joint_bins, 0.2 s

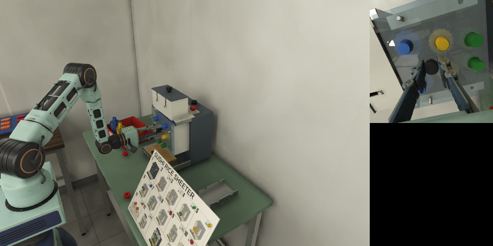R joints -40 59 -1 118 -140 87 89, 603 234 211, 100 -1 -2, -2 0 -100, 26. Torso joints 433. Base. Camera 137 -758 841, 47 74 -48, 84 -54 0

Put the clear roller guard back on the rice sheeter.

128 131 127 125 127 130 129 0 128 128 128 128
